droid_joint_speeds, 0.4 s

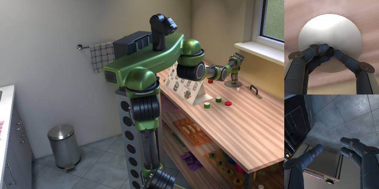R joints 47 9 133 -38 -89 -128, 350 -620 905, 28 -42 -87, 36 88 -31, 36, tips 0 -27 145, 12 26 147, -12 26 147. L joints 86 60 33 -25 -62 -139, 86 968 798, 0 -1 -100, -53 85 0, 7, tips 0 12 142, 12 -14 145, -12 -9 144. Torso joints 449. Base. Camera 701 -1019 1762, -55 70 -45, 81 58 -9

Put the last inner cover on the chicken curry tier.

[0.00, 0.00, 0.00, 0.00, 0.00, 0.00, 0.71, 0.000, 0.000, 0.000, 0.000, 0.000, 0.000, 0.000, 0.000, 0.000, 0.00, -0.03, 0.15, 0.04, -0.10, -0.07, 1.00, 0.000, -0.004, -0.003, 0.000, 0.004, -0.001, 0.000, 0.003, 0.000, 0.000, 0.000, 0.000, 0.000]
